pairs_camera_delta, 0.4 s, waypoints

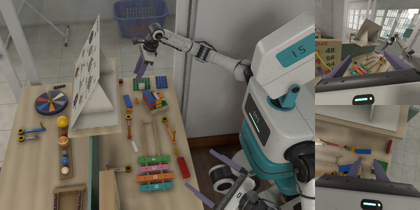R -101 -150 1539, -37 69 62, -19 -71 68, 46. L 147 216 1032, -71 -46 53, 63 -75 19, 128. Base. Camera 1165, 0 -69 -72

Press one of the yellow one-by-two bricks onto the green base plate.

R: position x=-8 y=+67 z=+18 rotation rx=+1.6 ry=+2.1 rz=-7.0 | L: position x=+0 y=+0 z=+0 | base forward=+0 left=+0 turn_left=+0.0
